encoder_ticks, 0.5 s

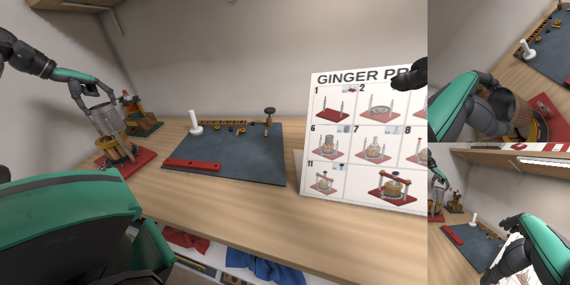R joints 92 62 -48 133 110 -43 20, 374 1 272, -4 64 -77, 49 68 54, 96, tips 15 -12 123, 21 106 124, 4 106 125, -13 107 122, -28 104 102. L joints 101 120 -48 76 102 -97 -27, 211 700 249, 1 -1 -100, -98 -20 0, 67, tips 15 -5 125, 24 -87 126, 6 -87 125, -10 -43 56, -22 -42 51. Torso joints 159. Base. Head 46 26. Camera 169 66 365, 51 64 -57, 70 -70 -17
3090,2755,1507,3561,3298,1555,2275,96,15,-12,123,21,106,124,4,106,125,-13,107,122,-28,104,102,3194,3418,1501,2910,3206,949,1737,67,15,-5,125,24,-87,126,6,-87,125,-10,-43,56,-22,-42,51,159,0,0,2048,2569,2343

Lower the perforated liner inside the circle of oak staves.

3090,2755,1507,3561,3298,1555,2275,96,15,-12,123,21,106,124,4,106,125,-13,107,122,-28,104,102,3190,3419,1499,2828,3195,936,1653,52,16,-26,124,23,-77,125,6,-76,124,-11,-42,56,-22,-42,51,159,0,0,2048,2567,2342
